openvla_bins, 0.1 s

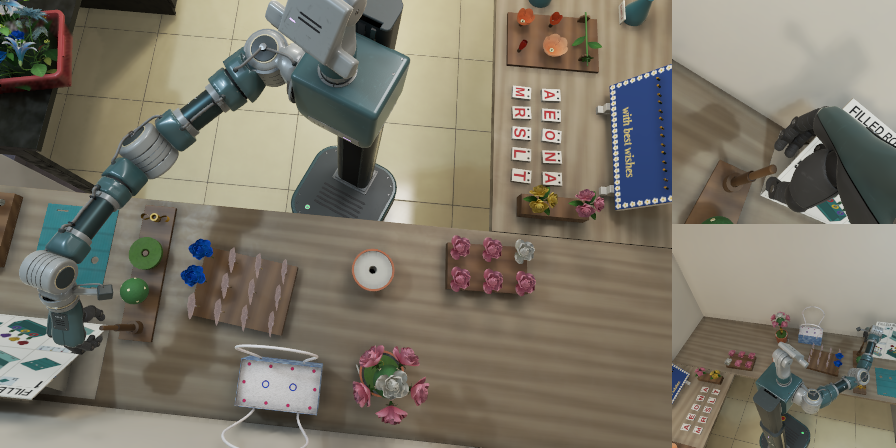R -540 236 990, 1 22 98, -17 96 -21, 32, tips 15 24 124, 24 70 125, 6 70 125, -10 40 67, -21 39 60. Base. Camera 1238, 0 -22 -97

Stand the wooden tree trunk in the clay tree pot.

127 131 136 128 128 128 85 128 128 128 128 128 128 128 128 128 128 128 128 128 128 128 128 128 128
